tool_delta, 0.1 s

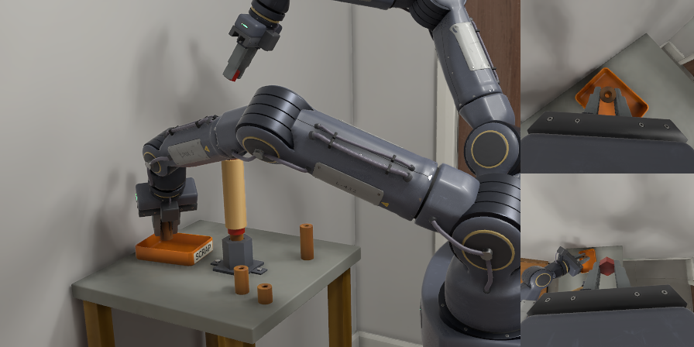R -63 219 1564, -51 84 17, 47 12 87, 24. L -212 507 1459, -15 82 55, 97 0 26, 23. Base. Camera 563, -1 27 96, 100 5 0

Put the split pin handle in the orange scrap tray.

R500500500500500500476 L494499509500500500477 B500500500
